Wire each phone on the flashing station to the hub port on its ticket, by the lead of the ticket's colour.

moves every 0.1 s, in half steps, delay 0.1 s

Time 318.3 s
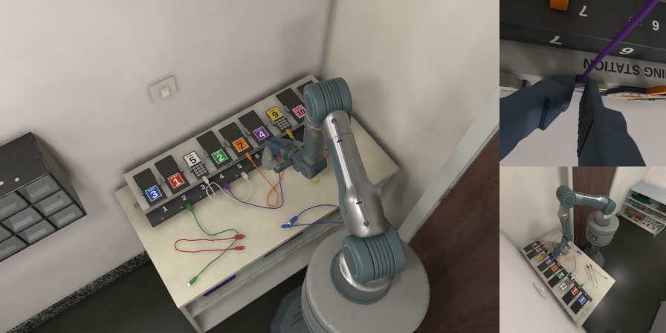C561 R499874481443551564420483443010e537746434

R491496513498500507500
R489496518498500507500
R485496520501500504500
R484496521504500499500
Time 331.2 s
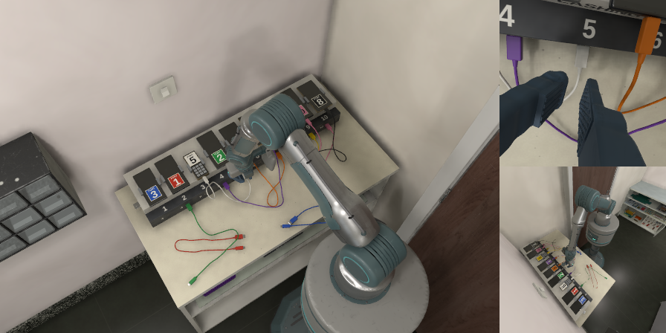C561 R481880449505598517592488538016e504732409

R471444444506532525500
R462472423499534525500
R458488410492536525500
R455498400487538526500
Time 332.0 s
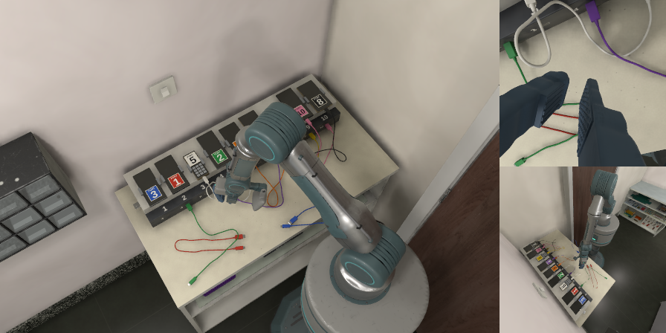C561 R464869418480597514597521488016e503716390

R466506407476532520500
R463504404472532520500
R464502405469532518500
R466500407467530516500
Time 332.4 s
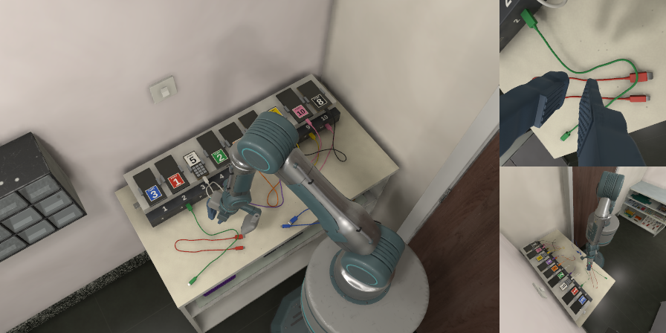C561 R456870400469595504588530463016e499716384

R464500410464530512500
R463500411461530511500
R464500411460530508500
R465500413458528505500
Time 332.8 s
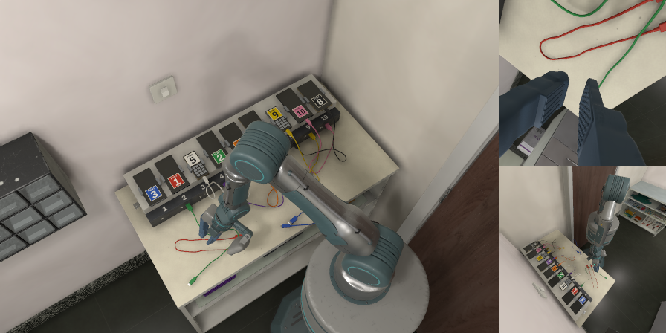C561 R448870381461591488575524438016e494717379

R465506416456528500500
R471520427456528496500
R481544448458528491500
R490556469465524491500
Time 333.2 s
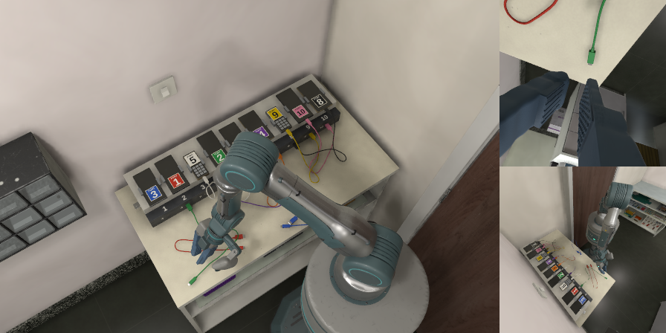C561 R442872365458586470560501420016e489722376

R496548488477516492500
R502530496487508496500
R503512499494504498500
hold
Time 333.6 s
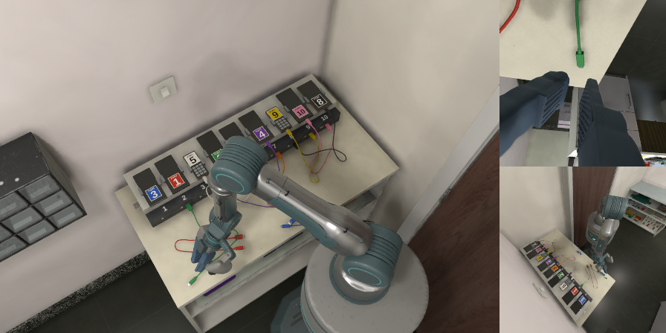C561 R441881362460583461551485415016e483733380

hold
hold
R498502499499496510500
R494510498494490519500
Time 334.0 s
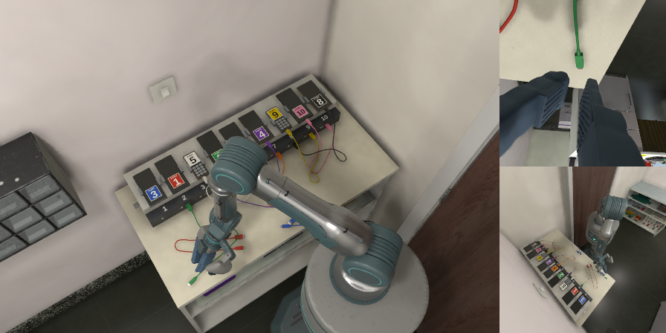C561 R440882362460583461551485415016e482733380

R492518497488484528500
R489522496484480537500
R488526493480478539500
R488524492478478538500
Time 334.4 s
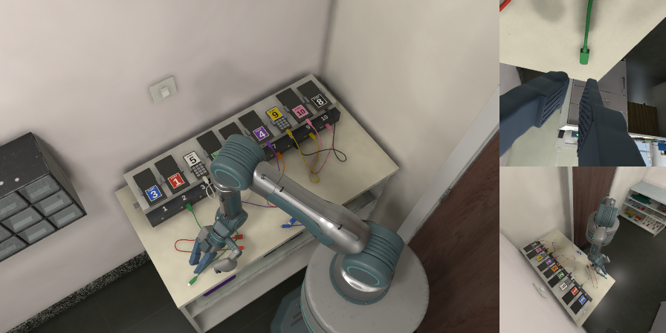C561 R438886361448569449563490423016e481743388

R492518494480484530500
R497510496487490520500
R499502497493496510500
R501498498498498504500
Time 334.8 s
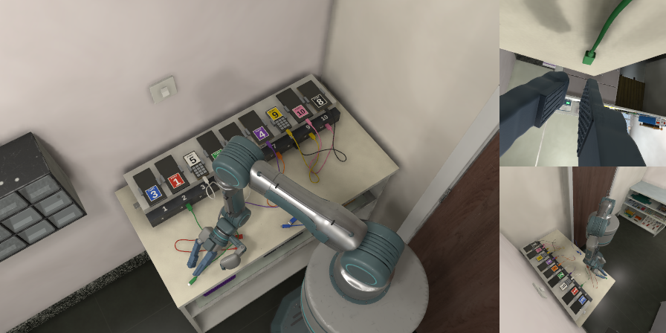C561 R436890361443552436572494431016e480760397

hold
hold
R498500499493500496500
R495502497488498494500
R489510483489498494500
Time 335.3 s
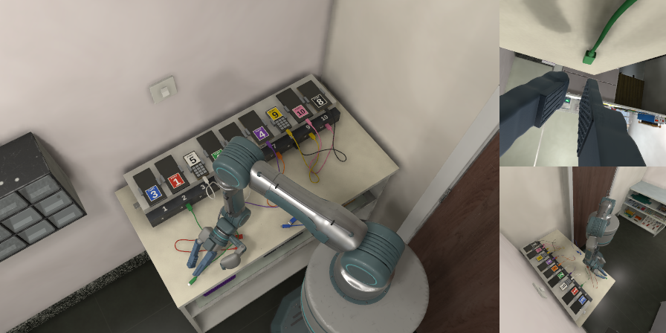C561 R436890360444551435573493432016e480761398

R485516467
R488524467
R495528478500500500500
R500526492
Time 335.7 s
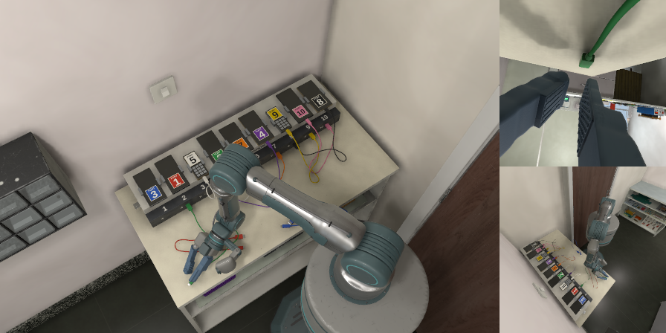C561 R433893355446549432573488433016e477766394

R500518500
R502512502
R500506502
R502504500500500500484
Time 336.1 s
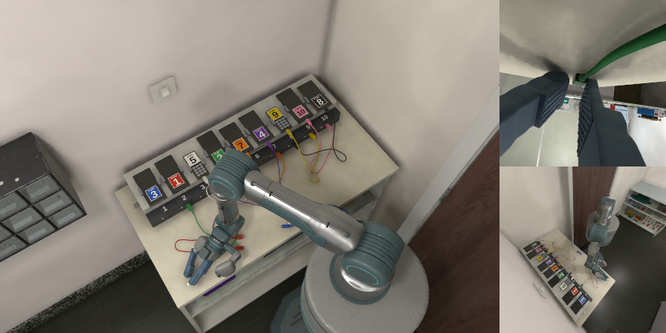C561 R432898355446549432573487433016e476771394

hold
hold
hold
hold
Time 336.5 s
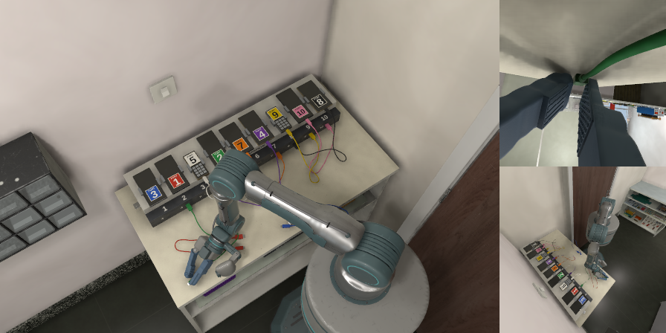C561 R432898355446548431573487433011e476771394

hold
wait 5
R502500500
R502496500
R502486500
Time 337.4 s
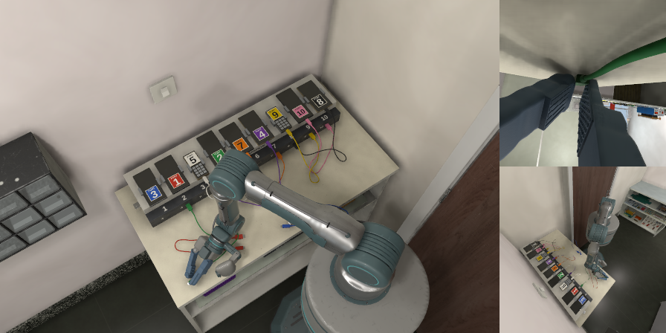C561 R432898355446548431573487433010e476771394

R502474500
R502468500
R504470498
R504480498
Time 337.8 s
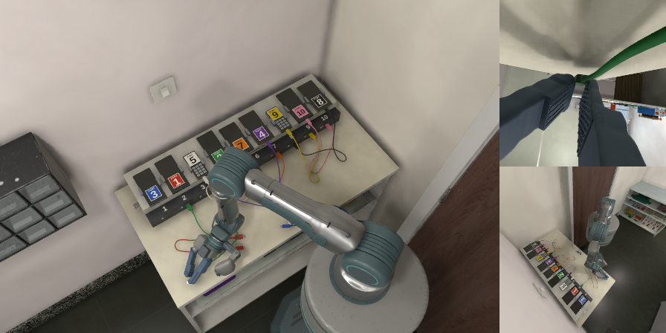C561 R432894355446549432573487433010e477767394

hold
hold
R502498500
R502494500
R502482500500502500500
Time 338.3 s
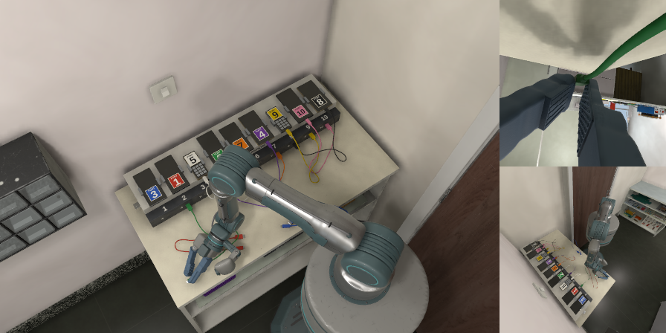C561 R432892355446549432573487433010e477765394

R502468500500506498500
R502444500500510498500
R502422500502514498500
R502402504502518496500
